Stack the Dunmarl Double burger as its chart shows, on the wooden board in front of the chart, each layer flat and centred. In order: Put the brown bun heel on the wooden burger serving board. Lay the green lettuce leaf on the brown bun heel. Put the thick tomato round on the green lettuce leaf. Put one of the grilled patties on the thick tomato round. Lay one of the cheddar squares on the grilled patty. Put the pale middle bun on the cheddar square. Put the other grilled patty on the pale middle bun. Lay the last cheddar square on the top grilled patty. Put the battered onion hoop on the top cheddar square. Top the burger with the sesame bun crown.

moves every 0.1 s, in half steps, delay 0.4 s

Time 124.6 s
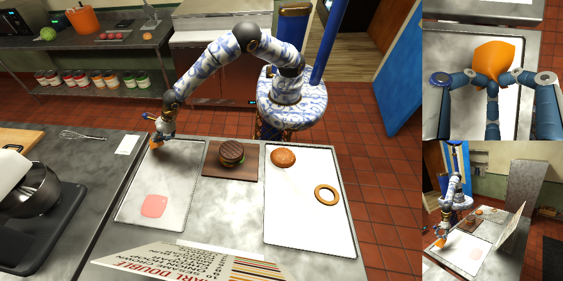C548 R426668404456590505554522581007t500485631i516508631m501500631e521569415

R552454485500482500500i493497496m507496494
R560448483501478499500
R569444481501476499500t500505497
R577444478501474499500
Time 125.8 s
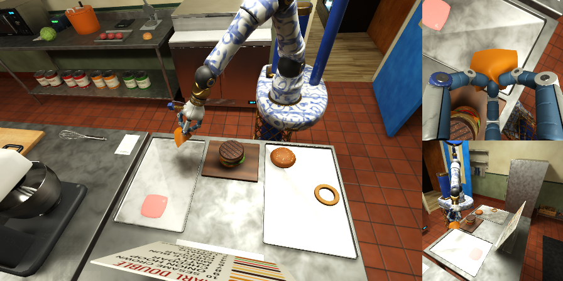C548 R465648392457589486515522596007t500484632i516509631m501500632e551542430

R599508472503474497500
R596518478503478494500
R581542494509486486500
R560562510517494477500
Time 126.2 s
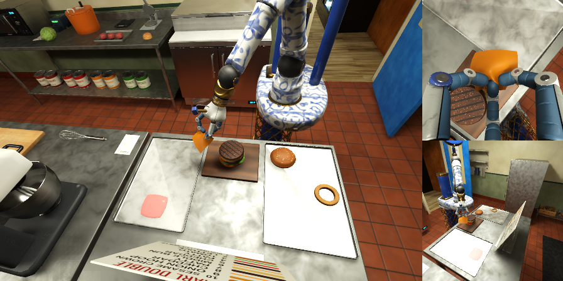C548 R486649385461589478495522597007t500484632i516509631m501500632e560538436

R535558514520500474500
R518540511518500475500
R512526508515500478500
R508520506512500481500t500505497
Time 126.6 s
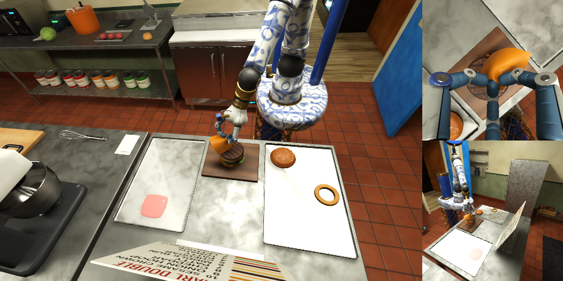C548 R505655383470593478483518597007t500484632i515509631m501500632e562538434

R507516505511500485500
R506512503508500488500
R503508503506500492500
R500506503
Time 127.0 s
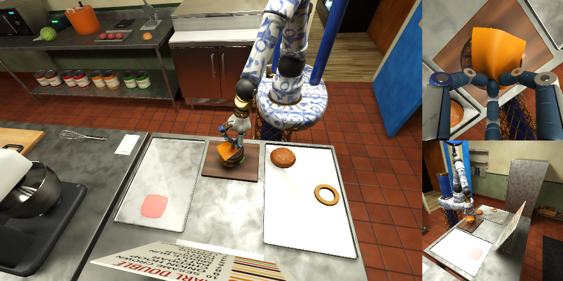C548 R509664385486599490486508599007t500484632i515509631m501500632e556541428

R501504501501500499500
hold
hold
hold
